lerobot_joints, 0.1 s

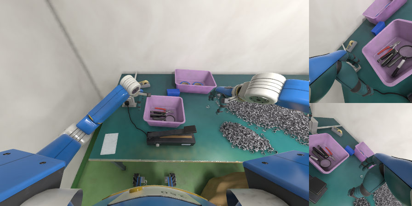R joints 36 102 -39 138 63 -57 63, 462 -300 362, 0 1 -100, 100 0 0, 71, tips 15 4 124, 21 90 125, 4 90 125. L joints 38 28 -33 103 27 -95 44, 575 92 243, -16 1 -99, -99 4 16, 77, tips 15 -1 125, 21 -93 126, 4 -93 126. Torso joints 717. Base. Head 0 49. Camera 132 -2 755, 66 0 -75, 0 -100 0
{"right_j1.pos": 36.0, "right_j2.pos": 102.1, "right_j3.pos": -38.6, "right_j4.pos": 137.5, "right_j5.pos": 63.3, "right_j6.pos": -56.8, "right_j7.pos": 63.1, "right_grip.pos": 74, "right_thumb_x.pos": 15.0, "right_thumb_y.pos": 3.6, "right_thumb_z.pos": 124.2, "right_index_x.pos": 20.9, "right_index_y.pos": 89.8, "right_index_z.pos": 125.4, "right_middle_x.pos": 4.2, "right_middle_y.pos": 89.9, "right_middle_z.pos": 125.1, "left_j1.pos": 38.2, "left_j2.pos": 27.6, "left_j3.pos": -33.0, "left_j4.pos": 103.3, "left_j5.pos": 27.4, "left_j6.pos": -95.3, "left_j7.pos": 44.0, "left_grip.pos": 80, "left_thumb_x.pos": 14.7, "left_thumb_y.pos": -0.7, "left_thumb_z.pos": 124.7, "left_index_x.pos": 21.1, "left_index_y.pos": -92.7, "left_index_z.pos": 125.6, "left_middle_x.pos": 4.1, "left_middle_y.pos": -92.7, "left_middle_z.pos": 125.5, "t1.pos": 717.3, "forward.pos": 0.0, "left.pos": 0.0, "turn_left.pos": 0.0, "pan.pos": 0.1, "tilt.pos": 48.7}

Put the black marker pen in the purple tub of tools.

{"right_j1.pos": 36.0, "right_j2.pos": 102.0, "right_j3.pos": -38.6, "right_j4.pos": 137.5, "right_j5.pos": 63.3, "right_j6.pos": -56.8, "right_j7.pos": 63.1, "right_grip.pos": 87, "right_thumb_x.pos": 15.0, "right_thumb_y.pos": -4.9, "right_thumb_z.pos": 124.2, "right_index_x.pos": 20.9, "right_index_y.pos": 96.8, "right_index_z.pos": 126.0, "right_middle_x.pos": 4.2, "right_middle_y.pos": 98.4, "right_middle_z.pos": 125.1, "left_j1.pos": 34.6, "left_j2.pos": 31.5, "left_j3.pos": -30.7, "left_j4.pos": 112.1, "left_j5.pos": 27.7, "left_j6.pos": -97.9, "left_j7.pos": 45.1, "left_grip.pos": 93, "left_thumb_x.pos": 14.7, "left_thumb_y.pos": 7.0, "left_thumb_z.pos": 124.8, "left_index_x.pos": 21.1, "left_index_y.pos": -100.5, "left_index_z.pos": 125.6, "left_middle_x.pos": 4.1, "left_middle_y.pos": -100.5, "left_middle_z.pos": 125.6, "t1.pos": 717.3, "forward.pos": -0.1, "left.pos": 0.0, "turn_left.pos": 0.0, "pan.pos": 0.1, "tilt.pos": 48.7}
